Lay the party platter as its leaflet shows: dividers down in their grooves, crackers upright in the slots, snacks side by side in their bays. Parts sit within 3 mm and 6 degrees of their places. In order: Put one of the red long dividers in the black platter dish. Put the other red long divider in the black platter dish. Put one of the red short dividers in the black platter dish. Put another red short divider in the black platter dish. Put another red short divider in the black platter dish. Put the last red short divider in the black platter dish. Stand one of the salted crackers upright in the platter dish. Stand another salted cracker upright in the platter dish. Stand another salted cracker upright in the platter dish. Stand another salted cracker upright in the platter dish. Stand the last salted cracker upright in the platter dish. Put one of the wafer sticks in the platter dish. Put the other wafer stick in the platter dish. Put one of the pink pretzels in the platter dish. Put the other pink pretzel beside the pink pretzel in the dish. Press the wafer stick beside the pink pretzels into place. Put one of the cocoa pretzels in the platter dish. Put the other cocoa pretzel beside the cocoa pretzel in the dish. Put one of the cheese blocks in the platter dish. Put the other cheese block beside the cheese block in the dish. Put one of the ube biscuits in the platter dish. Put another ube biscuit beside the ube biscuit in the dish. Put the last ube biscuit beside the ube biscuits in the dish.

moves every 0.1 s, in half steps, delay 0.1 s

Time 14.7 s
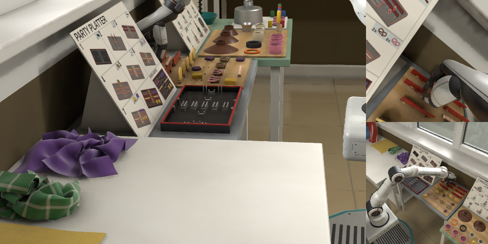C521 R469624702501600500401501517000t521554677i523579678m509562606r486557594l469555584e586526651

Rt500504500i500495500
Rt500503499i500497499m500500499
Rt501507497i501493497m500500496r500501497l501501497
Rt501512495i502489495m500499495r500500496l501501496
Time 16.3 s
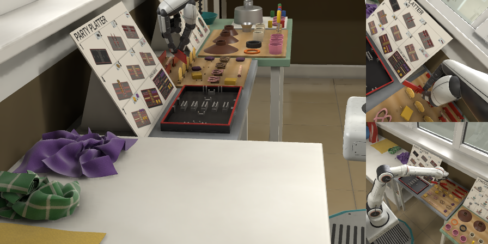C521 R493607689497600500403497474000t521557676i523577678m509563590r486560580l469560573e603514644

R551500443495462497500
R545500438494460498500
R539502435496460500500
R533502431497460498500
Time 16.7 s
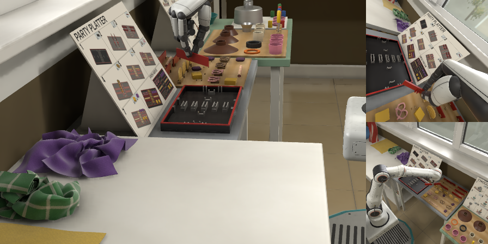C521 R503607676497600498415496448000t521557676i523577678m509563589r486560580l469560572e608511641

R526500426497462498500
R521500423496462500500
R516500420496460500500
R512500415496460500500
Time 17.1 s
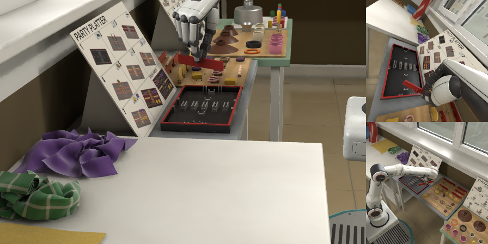C521 R508607660497600496434495425000t521557676i523577678m509563589r486560580l469560572e610510638

R510502414496460500500
R510504414496462500500
R510518414496464500500
R510532418496466500500
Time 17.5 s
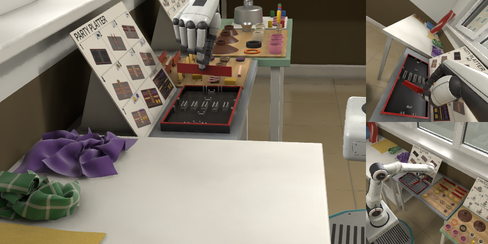C521 R510608642497600494458493410000t521557676i523577678m509563589r486560580l469560572e608510635

R508544436497474498500
R505546456498484499500
R504530476
R503508492497498501500
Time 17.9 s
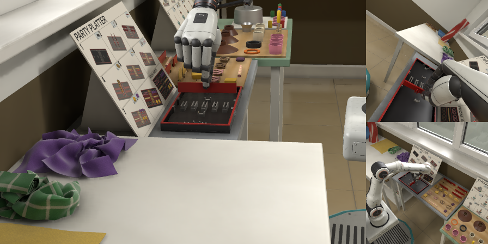C521 R511617630499600493473493404000t521557676i523577678m509563589r486560580l469560572e603512633

hold
hold
hold
R498506499499502497500
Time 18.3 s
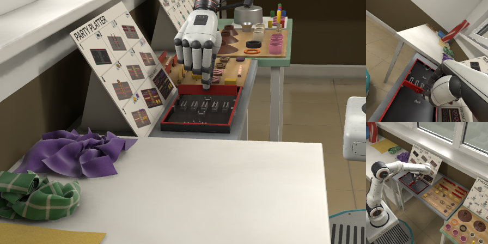C521 R511617629499600492474492404000t521557676i523577678m509563589r486560580l469560572e602512633

R497514498499504494500t503511496m500501499r499501499
R497514498499504494500
R498510499498502496500
R497504501
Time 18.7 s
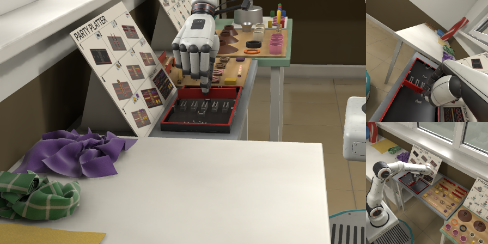C521 R510620629502600491471492405000t521557676i523577678m509564589r485561579l469560572e600513634

R497502501
hold
R502500501501500503500
R504504500503500507500
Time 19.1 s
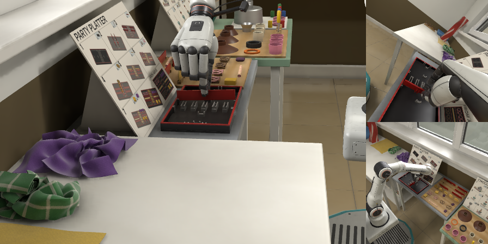C521 R510621629503600491471492405000t522557676i523576678m509565589r485561579l469560572e599514635

R507508500502500508500
R507510500501500506500
R504510500
R503508499
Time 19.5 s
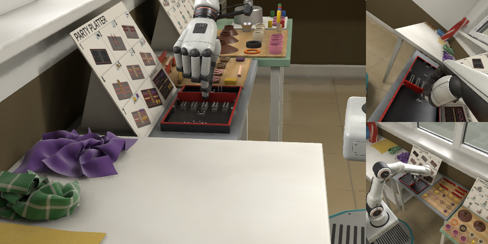C521 R510623629498600492472492404000t522557676i523577678m509564589r485561579l469560572e600513634

hold
R502502501
R502500501
hold
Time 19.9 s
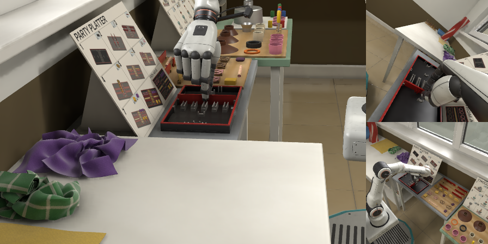C521 R510624629498600492472492404000t522557676i523577678m509564589r485561579l469560572e600513634

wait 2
Rt501505498i501494498
Rt500501500i500499500
Rt500499500i500501500
Rt500499500i500502500
Rt501498500i500502500
Rt500498500i499503500
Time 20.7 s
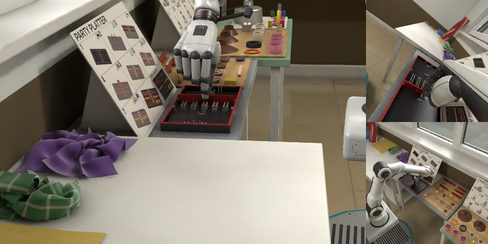C521 R510624629498600492472492404000t521555676i523578678m509564589r485561579l469560572e600513634

Rt501494500i499507500m500498506r500498505l501497503
Rt500495500i499507500m500500506l500498504
Rt500495500m500499506r500498510l501497508
Rm500497507r500499507l501499505
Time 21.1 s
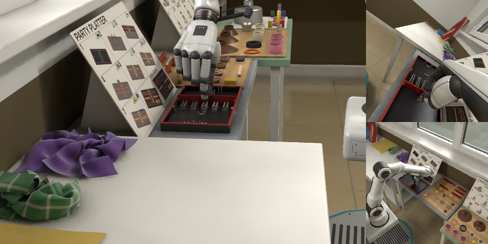C521 R510624629498600492472492404002t522550676i523584678m509563593r485559583l469557575e600513634

R502486501m500497507r500500505
R502464501m500499506r500500503l500500502
R498448518500508500500m500500503r500500503l500500502
R495442549501520498500m500500503l500500502
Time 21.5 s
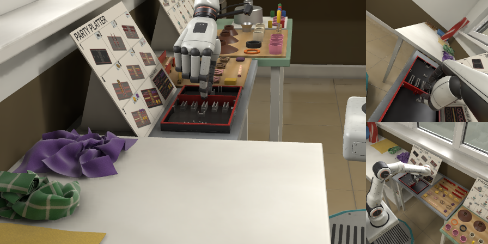C521 R510621629498600492472492404005t522547676i522586678m509561601r486558590l469556580e601512634

R491452573501528498500m499501503r500499502l501500502
R489474583501534498500l501500502
R488492585501538498500r500499501
R485498586501538498500m500500501l501499502
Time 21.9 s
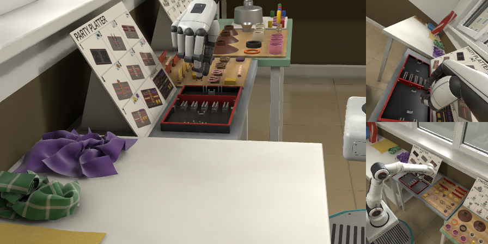C521 R508611643498600493453493412005t521547676i522586678m509562605r486557593l469556583e606511636

R482500583503536499500
R477500580504538498500
R470498576503538499500
R465500573504538500500
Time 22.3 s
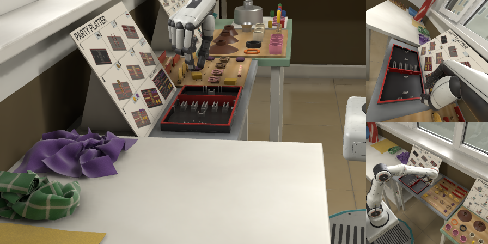C521 R504611661499600493430494429005t521547676i522586678m509562605r486557594l470555585e605512640

R459500571504538500500
R453498562504538500500
R447498561504538500500
R442498558504538500500
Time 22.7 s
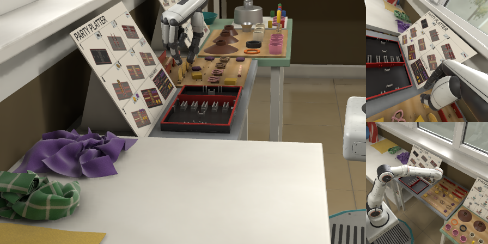C521 R495611676499600495413497451005t521547676i522586678m509562605r486557594l470555585e602514644

R436498554504538500500
R430498550504538500500
R426498548506538502500
R426498545506538502500
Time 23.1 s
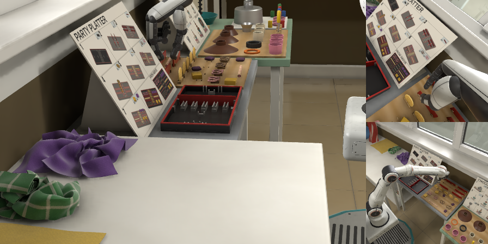C521 R481611689500600496402499478005t521547676i522586678m509562605r486557594l470555585e595519648

R426502545506538502500
R423512546504536500500
R429522540503530502500
R444530531505522503500
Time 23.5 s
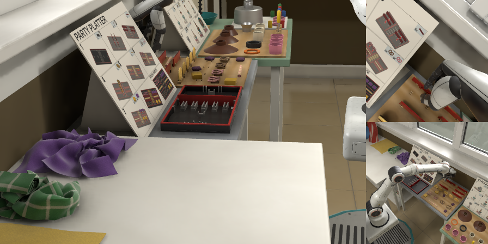C521 R465613700502600498400502506005t521547676i522586678m509562605r486557594l470555585e584527651

R468526517505512503500
R487512506
hold
hold
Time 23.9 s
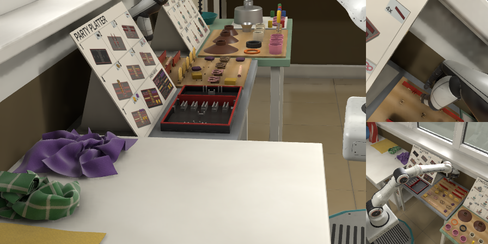C521 R457618705501600499401502517005t521547676i522586678m509562605r486557594l470555585e578534654

hold
hold
hold
R499516497500502500500
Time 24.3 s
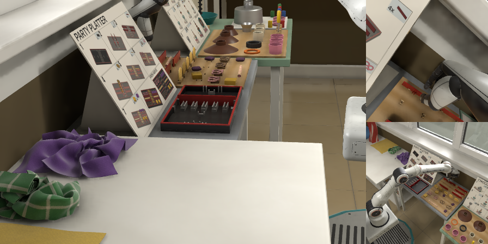C521 R457618705501600500401501517005t521547676i522586678m509562605r486557594l470555585e578533653

R498532499
R498534499
R501522498
R503510499
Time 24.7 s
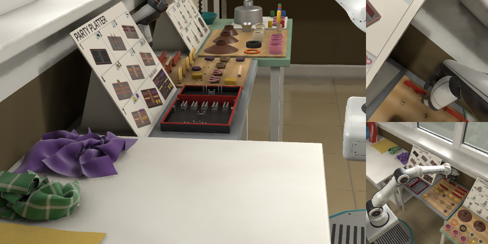C521 R456624704501600500402501517005t521547676i522586678m509562605r486557594l470555585e577535654

hold
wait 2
Rt500504500i500496500
hold
Ri500495500
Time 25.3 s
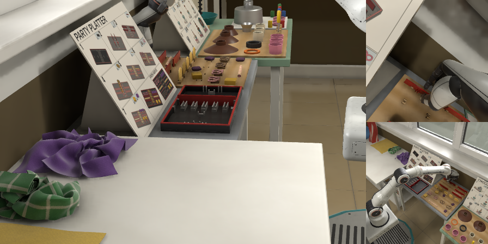C521 R457625704501600500402501517004t521548676i523586678m509562605r486557594l470555585e577535654

Rt500503500i501495500
Rt500503500
Ri501495500
Rt500503500i500495500
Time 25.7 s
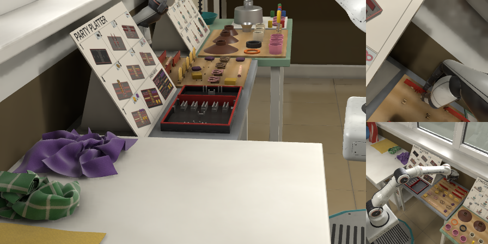C521 R457625704501600500402501517000t522553676i523579678m509562605r486557594l470555585e577535654

Rt500503500i500495500
Rt499500500i500499499
Rt500504499i501495498m500500498r500500498l500500498
Rt501509497i502491496m500499495r500500496l501500496
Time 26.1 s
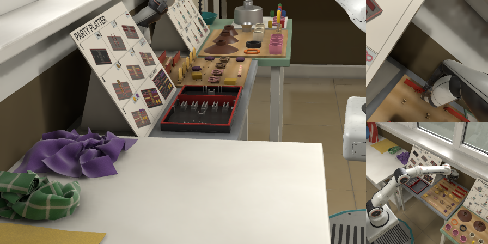C521 R457625704501600500402501517000t522554677i523576679m509562606r486557594l470555585e577535654

Rt501512496i502488496r500500496
R504482498m500500495r500500496l501501496
R507454497500502500500t501511496m500500495r500500496l501501496
R522430495500508500500r500501496
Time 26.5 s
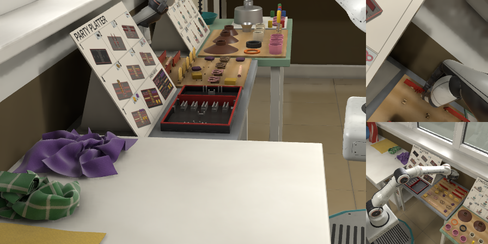C521 R457624704501600500402501517000t522555676i524575678m509561600r486557590l470556581e577534654

R547422490500518500500m500500496r500501496l500501497
R573436483502526501500m500500496r500501496l500501497
R591462480503532499500
R599486476503536499500m500500496r500501496l500501497
